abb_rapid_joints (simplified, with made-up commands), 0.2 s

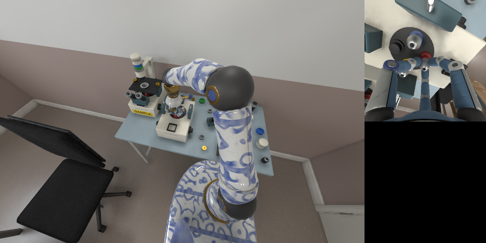R joints -30 30 11 94 -10 57 -126, 454 289 140, 3 -3 -100, -99 16 -4, 17, tips 0 -18 144, 13 8 143, -14 8 144. Torso joints 463. Base. Camera 10 164 716, 55 11 -83, 19 -98 0
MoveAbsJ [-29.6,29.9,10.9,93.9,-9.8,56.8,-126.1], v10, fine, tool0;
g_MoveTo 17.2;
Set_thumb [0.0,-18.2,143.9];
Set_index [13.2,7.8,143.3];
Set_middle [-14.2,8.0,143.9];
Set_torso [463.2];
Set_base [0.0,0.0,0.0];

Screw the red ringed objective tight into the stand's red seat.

MoveAbsJ [-29.7,29.6,10.8,93.8,-9.7,57.1,-125.4], v20, fine, tool0;
g_MoveTo 2.3;
Set_thumb [0.0,1.0,133.6];
Set_index [-9.9,-5.4,128.1];
Set_middle [10.1,-5.9,126.7];
Set_base [0.0,0.1,0.0];
